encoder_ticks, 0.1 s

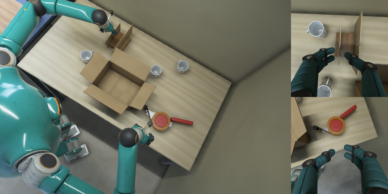R joints 57 72 -17 125 -110 99 -52, 483 -292 980, 41 0 -91, 25 -96 12, 22, tips 0 -20 146, 12 19 146, -12 19 146. L joints 81 68 -57 93 -115 89 -16, 593 340 910, 28 24 -93, 53 -85 -6, 24, tips 0 21 146, 12 -20 147, -12 -20 147. Torso joints 440. Base. Camera 322 -362 1991, 23 22 -95, 87 -47 11
2691,2872,1850,3470,796,3174,1456,22,0,-20,146,12,19,146,-12,19,146,2972,2818,1402,3110,735,3063,1870,24,0,21,146,12,-20,147,-12,-20,147,440,0,0,2048

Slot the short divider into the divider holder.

2691,2873,1851,3471,796,3174,1455,23,0,-20,146,12,19,146,-12,19,146,2971,2818,1402,3110,735,3062,1871,23,0,19,146,12,-17,147,-12,-17,147,440,0,0,2048
